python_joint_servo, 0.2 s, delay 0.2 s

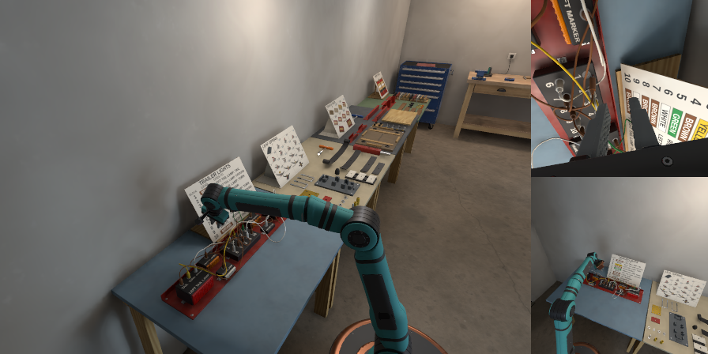R joints 23 15 79 -21 72 102, 776 -380 1003, 9 -41 -91, 85 -45 29, 24. Base. Camera 584 721 1859, -2 -87 -49, -100 4 -1
arm.servo_j([0.394, 0.262, 1.378, -0.370, 1.257, 1.782])
arm.gripper.move(0.024)
base.move(0.000, 0.000, 0.000)

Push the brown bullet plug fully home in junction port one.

arm.servo_j([0.391, 0.279, 1.528, -0.465, 1.132, 1.974])
